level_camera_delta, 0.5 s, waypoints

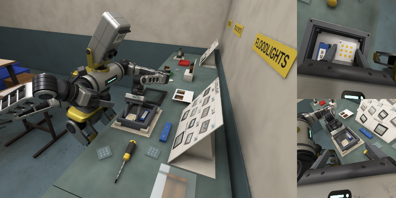R -173 318 538, 57 53 63, 73 4 -69, 110. L -75 525 704, -19 82 -54, -94 0 33, 59. Base. Camera 566, 2 50 86, 100 -4 0

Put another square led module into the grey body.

L501470501500500500501 B500500500
